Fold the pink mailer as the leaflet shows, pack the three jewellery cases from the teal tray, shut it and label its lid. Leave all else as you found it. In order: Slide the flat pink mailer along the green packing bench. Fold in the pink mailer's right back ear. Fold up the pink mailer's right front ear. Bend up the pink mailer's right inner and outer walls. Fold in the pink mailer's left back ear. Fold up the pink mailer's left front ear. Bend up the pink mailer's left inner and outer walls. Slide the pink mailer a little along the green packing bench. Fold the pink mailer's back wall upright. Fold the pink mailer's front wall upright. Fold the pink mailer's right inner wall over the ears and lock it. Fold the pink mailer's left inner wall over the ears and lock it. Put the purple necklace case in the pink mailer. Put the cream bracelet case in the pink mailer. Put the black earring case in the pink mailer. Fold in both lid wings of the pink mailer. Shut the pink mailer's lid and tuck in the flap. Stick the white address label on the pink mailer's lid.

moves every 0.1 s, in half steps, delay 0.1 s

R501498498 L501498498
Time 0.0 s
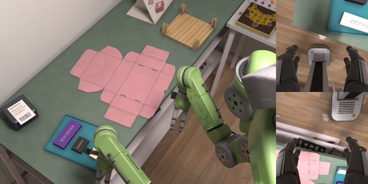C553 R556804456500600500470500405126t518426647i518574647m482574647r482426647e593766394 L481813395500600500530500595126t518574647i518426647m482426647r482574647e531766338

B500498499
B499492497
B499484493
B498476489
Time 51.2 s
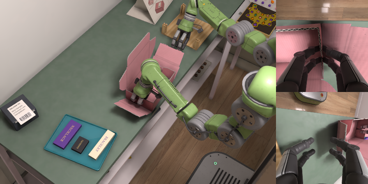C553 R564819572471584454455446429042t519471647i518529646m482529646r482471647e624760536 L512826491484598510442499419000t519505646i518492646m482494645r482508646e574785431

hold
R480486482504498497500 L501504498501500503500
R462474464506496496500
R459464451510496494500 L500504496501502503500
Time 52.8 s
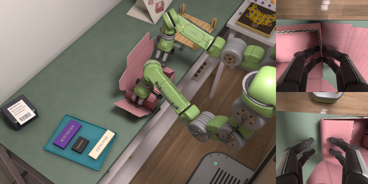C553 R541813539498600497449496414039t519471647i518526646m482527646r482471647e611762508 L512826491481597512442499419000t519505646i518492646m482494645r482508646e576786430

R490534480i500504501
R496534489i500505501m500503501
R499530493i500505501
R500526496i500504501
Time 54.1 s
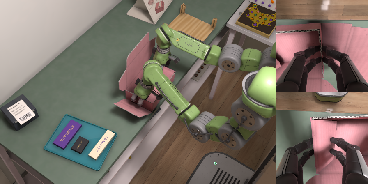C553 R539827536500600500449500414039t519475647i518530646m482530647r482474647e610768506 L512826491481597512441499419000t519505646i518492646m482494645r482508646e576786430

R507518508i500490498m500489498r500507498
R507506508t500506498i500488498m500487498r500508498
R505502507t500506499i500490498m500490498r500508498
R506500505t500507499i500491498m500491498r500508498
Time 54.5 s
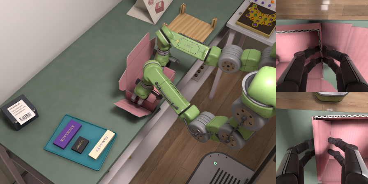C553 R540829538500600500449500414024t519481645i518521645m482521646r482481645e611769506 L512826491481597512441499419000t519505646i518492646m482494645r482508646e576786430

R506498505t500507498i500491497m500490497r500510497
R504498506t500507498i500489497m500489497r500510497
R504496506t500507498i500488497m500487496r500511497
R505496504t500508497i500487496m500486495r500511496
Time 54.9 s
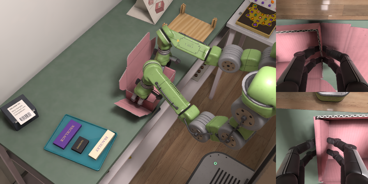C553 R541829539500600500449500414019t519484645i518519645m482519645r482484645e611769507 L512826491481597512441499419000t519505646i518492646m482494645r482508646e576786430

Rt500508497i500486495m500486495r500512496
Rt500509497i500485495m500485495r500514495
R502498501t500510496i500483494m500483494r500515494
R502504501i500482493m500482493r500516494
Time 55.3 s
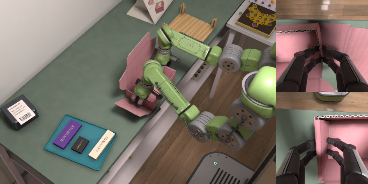C553 R541829539500600500449500414018t519485645i518519645m482519645r482484645e611769507 L512826491481597512441499419000t519505646i518492646m482494645r482508646e576786430

R502508501t500511495i500481492m500481492r500517493
R502510501t500512495i500480492m500480492r500518492
R503514499t500513495m500479492r500519492
R503514499t500514494i500479491m500478491r500520491
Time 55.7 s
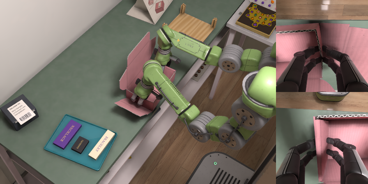C553 R541830539500600500449500414017t519485645i518518644m482518645r482485644e611769507 L512826491481597512441499419000t519505646i518492646m482494645r482508646e576786430

Ri500478491m500477490r500521491
Rt500515493i500477490m500476489r500522490
Rt500516493i500477490r500523489
R502512496500500500500
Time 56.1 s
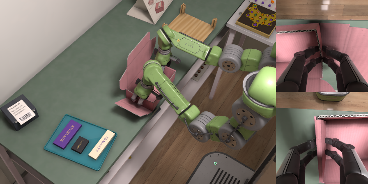C553 R542830540500600500449500414004t519490643i518510642m482510642r482490642e611769507 L512826491481597512441499419000t519505646i518492646m482494645r482508646e576786430

Rt500515494i500481492m500481491r500522490
Rt500514494i500482492m500482492r500521491
R502506496t500506498i500492497m500491497r500510497
Rt500499500i500500499m500500499r500500499
Ri500501499m500501499r500499499 L500502500
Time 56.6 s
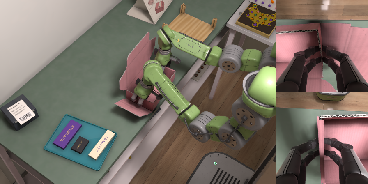C553 R542830540500600501449500414005t519490643i518510642m482510643r482490643e611769507 L512826491481597512441499419000t519505646i518492646m482494645r482508646e576786430

Rt500498499i500501499m500501499r500498499 L500500500
R500494496t500498499i500502500m500502500r500498500
R502474496t500496500i500504501m500504501r500497501 L501498498
R502448496t500486502i500514503m500513503r500486503 L501498498
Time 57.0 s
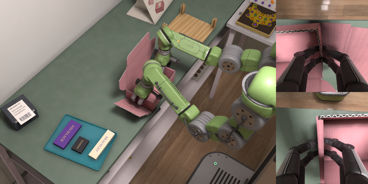C553 R541830540500600500449500414010t519486643i518512642m482512642r482487643e612769507 L512826491481597512442499419000t519505646i518492646m482494645r482508646e576786430

R502430496t500486503i500514504m500514504r500483503
R497428492494500504500t500489502i500512503m500512503r500487502
R492438485482500509500t500495502i500507502m500507502r500494502
R489456481466500519500i500504501m500504501r500498501
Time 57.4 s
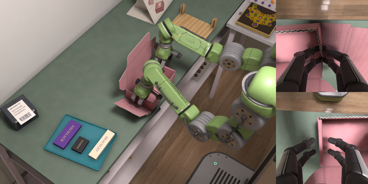C553 R541816538498600497449496414038t519472646i518526646m482526646r482472646e611764508 L512826491481597512441499419000t519505646i518492646m482494645r482508646e576786430

R488472483449500529500t500498501
R492492489454500527500m500502500
R495508496472500517500i500501500
R500520496488500507500
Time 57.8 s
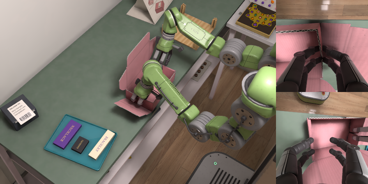C553 R538811535482594470452465419043t519470647i518529646m482529647r482471646e614765513 L512826491481597512441499419000t519505646i518492646m482494645r482508646e576786430

R501522498
R502528496
R502532496t499496501r500498501
R502532496t499493502r500496502
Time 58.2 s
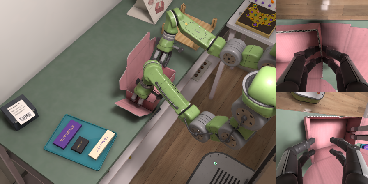C553 R537814535479592466453460421038t519476645i518530646m482530646r482474645e614767514 L512826491481597512441499419000t519505646i518492646m482494646r482508646e575786430

Rt499491502r500494502
Rt499489503r500492503
Rt499487503r500490504
Rt499485503r500489504
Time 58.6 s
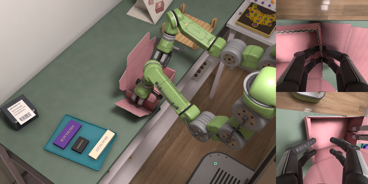C553 R538814535479592467453461421036t519477645i518530646m482530646r482476644e614767514 L512826491481597512441499419000t519505646i518492646m482494645r482508646e575786430

Rt499484503r500488504
R503528495t499483503r500487504 Lt500499499i500504498m500502499r500497499
R503526495t499482503r500487504 L499498502i500502499m500501499r500499499
R502524496t499482504r500486505 L501498503t500499500i500501500m500501500r500500499
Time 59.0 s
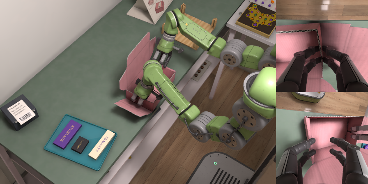C553 R537814535479592467453461421039t519475645i518530646m482530646r482473645e614767514 L512826491481597512442499419000t519507646i518491646m482492646r482508646e575786430

R504522497t499481503r500486504 L500496504t500500499i500499500m500500499r500501500
R505520498t499482503r500486504 L502496505t500501500i500499500m500499500r500501500
R504520500t499483502 Lt500502500i500498500m500498500r500501500
R504522500t499483502 L500498504498500499500t500504500i500496500m500496500r500503500
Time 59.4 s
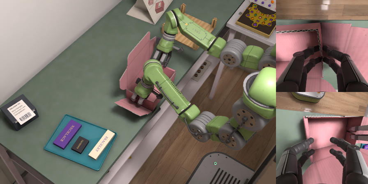C553 R537813534479592467453461421043t518470647i518530646m482530646r482469647e614767514 L513825492481597512441499419003t519508646i518489646m482492646r482510646e575786430

L500476504490492484500t500511500i500491500m500490500r500510500
L497444505480484464500t500515501i500486500m500485501r500515501
R504516500r500491502 L489414495486486464500t500517500i500484500m500483501r500517500
R504504500t499486501 L482398478502492477500i500489500r500511500
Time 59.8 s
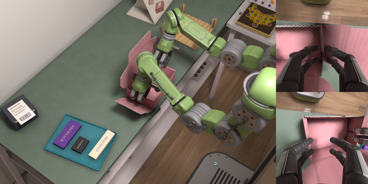C553 R537813535479592467453461421046t518468647i518530646m482530646r482467648e614767514 L512815491498600503448501415030t519523647i518477647m482478646r482523647e566775438

R505484498r500493502 L470410448518498482500
R504464495t500499500i500498500m500497500r500502500 L457432419527500482500
R489472472518498491500t501519496i500486496m500485496r500522494 L446466399532500480500
R474506443543498474500t501533492i500471490m500470490r500538487 L444494391535500479500
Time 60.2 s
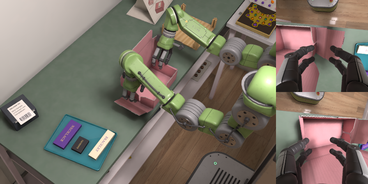C553 R537808535480592467452461421053t518460648i518529646m482529646r482464649e614765514 L505801480509598517450520416042t519529646i518471647m482472647r482529646e561769432

R471552435550500469500t500498499i500504501m500504501r500502499e460492436 L446528396535500479500
R477588451543500474500t500492502 L447552406534500481500
R487602476527500486500t500492503i500515505m500516505r500485505 L459580427528500483500
R496592494511500496500t500500501i500508501m500508501r500492501 L475594455521500488500
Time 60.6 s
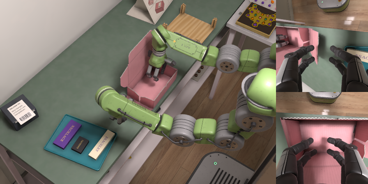C553 R532822524500600498449498414041t518469646i518525646m482525646r482475646e607765503 L494808459524588541455548425042t519529646i518471647m482471647r482529646e552772418

R504568502t500501500 L492574479512498493500
R505538503m500503500 L501532494
R506520501
R507520499
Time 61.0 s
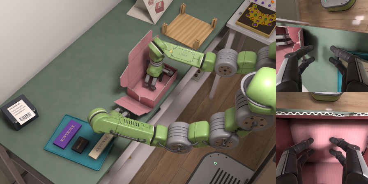C553 R532833524499600500449500414043t518470647i518530646m482529646r482471646e606770501 L492820455528583548458556429042t519529646i518471647m482471647r482529646e550778413

R505522498
Ri500501501
Rm500502501
R506522501i500502502r500500501
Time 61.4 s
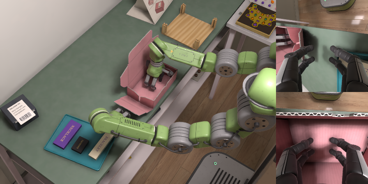C553 R532834524499600501449500414044t518469646i518529645m482528646r482470646e606770501 L492820455528583548458556428042t519529646i518471647m482471647r482529646e550778413

Rm500503501
hold
Rm500503502
Rt500501501m500504502 L498500504
Ri500503502
Ri500503502r500500501
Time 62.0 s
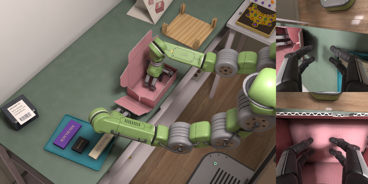C553 R532833524499600500449500414043t518470647i518529646m482528646r482470646e606770501 L492820455528583548458556428042t519529646i518471647m482471647r482529646e549778413

Ri500503502m500505501
hold
Rt500501500i500504502 L502504510500502500500
Rm500505501 L506510534500506500500
L512506554497508501500
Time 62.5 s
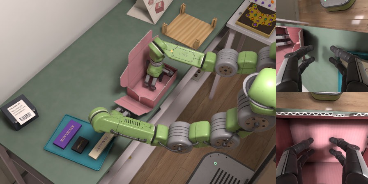C553 R532833524499600500449500414043t518470647i518529646m482529647r482470647e605769501 L492821458529583548456556429042t519529646i518471647m482471647r482529646e549777415

Rm500506501 L520480556494504504500
Rr500499501 L527456551493502505500
Ri500505502 L534454550490500506500
L535456552488500507500
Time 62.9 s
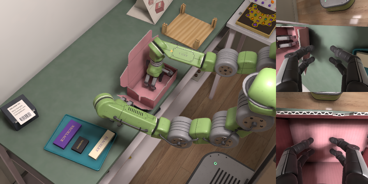C553 R531833524499600500449500414043t519470647i518529646m482530647r482470647e605770501 L497815469527586542453550427042t519529646i518472646m482471647r482529646e552777420

L535462557488500507500
Ri500505502 L538468560488500507500
L539476561488500507500
Ri500506502r500498501 L539486558488500507500
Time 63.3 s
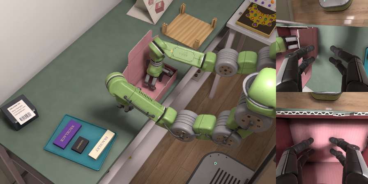C553 R531833524499600500449500414043t519471647i518529646m482531647r482471647e605770501 L505808481521592534450540423041t519529646i518472646m482471647r482529646e556776427

L531504550490500506500
Rm500504501 L525518541487500509500
L522524537474500517500
Rt500499499 L523520540465500523500
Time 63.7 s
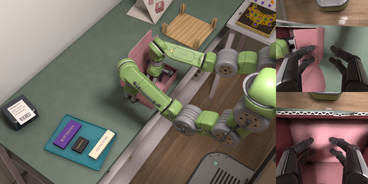C553 R531833524499600500449500414043t519471647i518529646m482531647r482471647e605770501 L510810489516595525448530420041t519529646i518472646m482471647r482529646e559777432

Rm500503501r500497501 L525522541462500524500i500499500
L525528536468500520500i500498501m500498500
Ri500507502 L518534527481500511500i500496501
Rt500500501 L513536519m500495501
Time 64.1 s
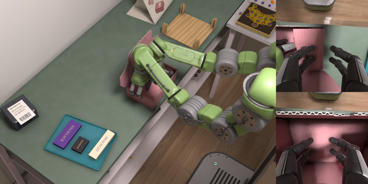C553 R532833524499600500449499414044t519470646i518529646m482531647r482471646e606770501 L515815497500600501446501416039t519529646i518474646m482473646r482529646e565775442

L508536511i500494501
Rr500496501 L504530506i500495501m500497501
L503528504
Rm500502501 L501524503i500500501
